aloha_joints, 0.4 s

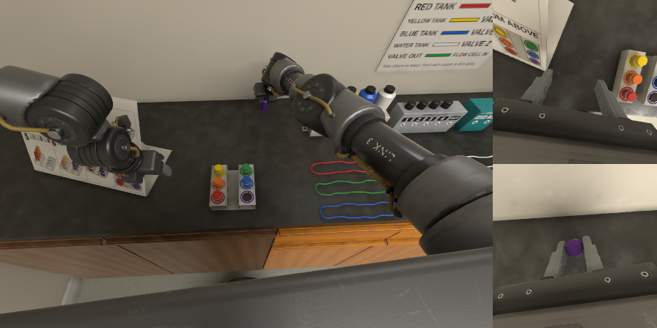R joints 79 -6 -144 14 -29 24 -39, 819 -169 53, 51 5 -86, 9 -100 0, 26. L joints 104 30 -118 133 -67 -25 1, 457 201 147, 34 -6 -94, -15 -99 0, 70. Torso joints 914. Base. Head -7 56. Camera 121 -8 643, 55 -7 -83, -12 -99 0
[1.818, 0.523, -2.053, 2.326, -1.165, -0.428, 0.015, 0.63, 1.374, -0.101, -2.519, 0.250, -0.512, 0.417, -0.683, 0.24, 0.914, 0.000, 0.000, 0.000, -0.121, 0.979]

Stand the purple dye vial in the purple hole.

[1.820, 0.521, -2.053, 2.328, -1.167, -0.427, 0.019, 0.63, 1.532, 0.067, -2.047, 0.609, -0.784, 0.066, -0.953, 0.13, 0.914, 0.000, 0.000, 0.000, -0.121, 0.979]
